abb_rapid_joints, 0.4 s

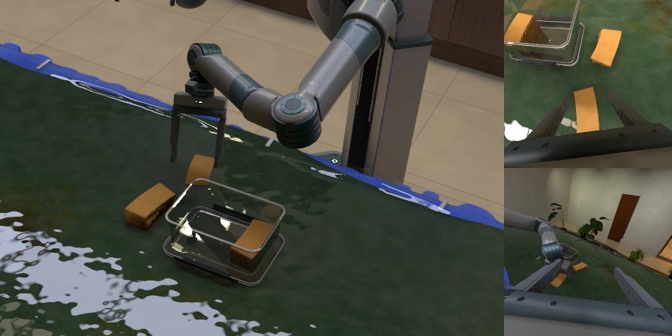R joints 50 20 -21 114 -99 75 -18, 616 7 1101, 24 93 -29, 97 -23 7, 128. L joints 70 45 -84 119 -125 109 134, 561 313 798, 20 41 -89, 90 -43 0, 99. Torso joints 631. Camera 968 1912 2137, -25 -73 -64, -95 29 5
T_ROB_R: MoveAbsJ [49.9,19.9,-20.6,113.7,-98.8,75.0,-18.0], vmax, fine, tool0;
T_ROB_R: g_MoveTo 128.0;
T_ROB_L: MoveAbsJ [70.5,45.0,-83.9,118.7,-125.0,109.4,134.0], vmax, fine, tool0;
T_ROB_L: g_MoveTo 99.0;
Set_torso [631.5];

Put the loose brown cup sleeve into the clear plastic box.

T_ROB_L: MoveAbsJ [70.4,44.5,-87.1,119.2,-125.7,107.7,136.6], vmax, fine, tool0;
T_ROB_L: g_MoveTo 79.0;
